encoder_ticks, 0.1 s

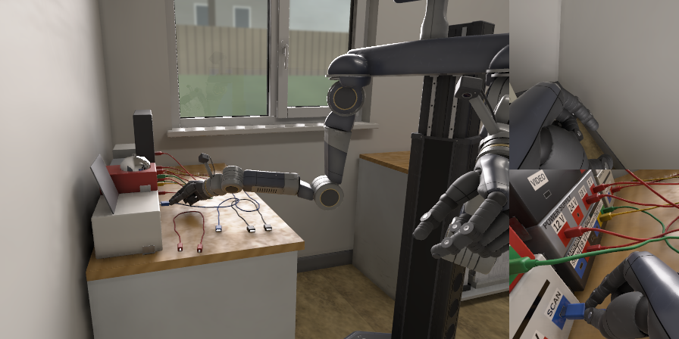R joints 57 12 -22 84 -40 -42 121, 462 -606 800, 78 -37 -51, -43 -90 0, 0, tips 13 44 124, 16 56 126, 6 45 63, -10 42 57, -21 41 52. L joints -1 27 20 121 4 -91 47, 526 265 996, 56 -47 -68, -65 -76 -1, 18, tips 15 -24 124, 15 -71 125, 6 -43 74, -10 -40 66, -21 -39 60. Torso joints 522. Base. Camera 934 437 1175, -60 -76 -23, -79 62 0
2696,2188,1803,3001,1590,1570,3419,0,13,44,124,16,56,126,6,45,63,-10,42,57,-21,41,52,2037,2355,2275,3429,2099,1011,2581,18,15,-24,124,15,-71,125,6,-43,74,-10,-40,66,-21,-39,60,522,0,0,2048

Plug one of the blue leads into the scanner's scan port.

2686,2192,1800,2997,1571,1565,3440,0,18,69,112,22,28,113,6,45,63,-10,42,56,-21,42,51,2038,2355,2275,3428,2099,1012,2580,19,15,-24,124,15,-71,125,6,-44,74,-10,-40,65,-21,-39,60,522,0,0,2048
